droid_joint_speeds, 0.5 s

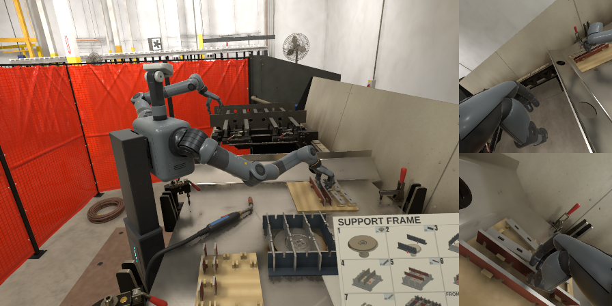R joints 42 32 -21 55 13 -68 55, 728 -416 65, -2 1 -100, 75 -66 -2, 13, tips 17 32 124, 25 61 125, 6 61 124, -13 40 66. L joints 74 100 -45 126 103 -69 28, 515 240 426, 0 -1 -100, -92 39 0, 45, tips 17 -16 123, 26 -78 125, 6 -77 125, -15 -78 121. Torso joints 807. Base. Camera -402 -1074 714, 58 75 -34, 78 -63 -5

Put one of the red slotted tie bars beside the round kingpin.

[0.00, -0.02, -0.02, -0.06, -0.01, 0.05, 0.01, 0.86, 0.000, 0.000, 0.000, 0.000, 0.000, 0.000, 0.000, 0.000, 0.000, 0.000, 0.000, 0.000, 0.00, 0.00, 0.00, 0.00, 0.00, 0.00, 0.00, 0.53, 0.000, 0.000, 0.000, 0.000, 0.000, 0.000, 0.000, 0.000, 0.000, 0.000, 0.000, 0.000, 0.000, 0.000, 0.000, 0.000]
